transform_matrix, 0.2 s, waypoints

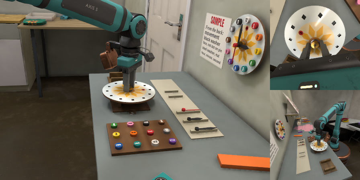R 533 246 65, 0 1 -100, -70 -72 0, 32. Base. Camera 288 -531 414, 30 86 -41, 95 -31 5
matrix: 0.718 -0.696 0.001 0.533 -0.696 -0.718 0.006 0.246 -0.003 -0.005 -1.000 0.065; gripper: 0.032
base: 0.000 0.000 0.000

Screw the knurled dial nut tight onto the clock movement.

matrix: 0.988 -0.151 -0.003 0.533 -0.151 -0.988 0.005 0.246 -0.004 -0.005 -1.000 0.066
